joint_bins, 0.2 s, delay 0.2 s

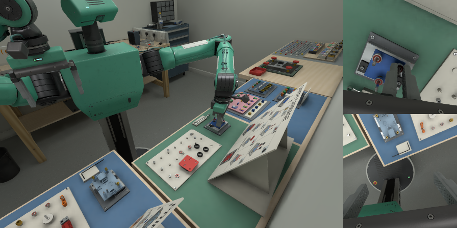R joints 125 46 -79 121 -49 106 -97, 363 -177 341, 0 0 -100, 0 -100 0, 110. L joints 117 75 -121 123 92 -81 75, 456 386 48, 1 0 -100, 50 -86 0, 9. Torso joints 555. Camera 891 -115 556, -71 40 -58, 52 85 -5

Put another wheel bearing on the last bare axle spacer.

128 128 128 128 128 128 128 255 132 127 133 128 134 121 131 22 128
